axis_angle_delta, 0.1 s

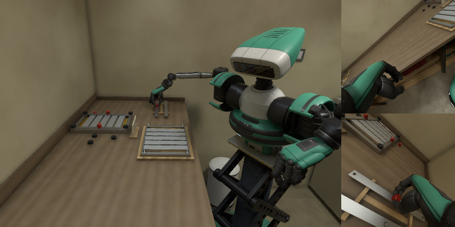R 160 -745 45, 0 0 -100, 87 -49 0, 13, tips 15 30 124, 24 56 125, 6 61 125, -10 43 56, -22 42 51. L 327 310 195, -1 0 -100, -88 48 1, 16, tips 15 -31 125, 23 -61 126, 7 -62 126, -10 -40 66, -21 -39 59. Base. Camera 848 544 573, -49 -78 -38, -85 52 3

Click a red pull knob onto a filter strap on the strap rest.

right position: 0.0 0.0 -0.2; gripper: 0.0; thumb: 0.1 1.9 -0.6; index: -0.2 -0.8 -0.3; middle: 0.0 -1.0 -0.4; ring: 0.0 0.0 0.0; little: 0.0 0.0 0.0
left position: 0.0 0.0 0.0; gripper: 1.6; thumb: 0.0 0.0 0.0; middle: 0.0 0.0 0.0; ring: 0.0 0.0 0.0; little: 0.0 0.0 -0.1
base: 0.0 0.0 0.0
